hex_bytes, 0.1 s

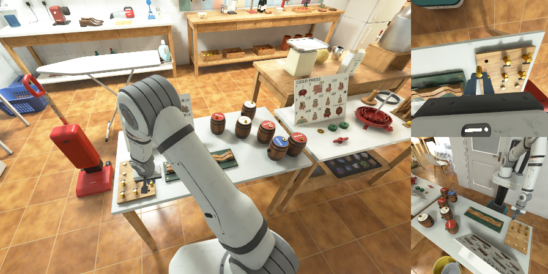R -256 757 454, -10 98 19, -97 -5 -23, 14. Base. Head -11 45. Camera 853, 0 71 70, 100 0 0

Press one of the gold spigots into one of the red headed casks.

80B6EA7897B47BD87CFF4800800800800800
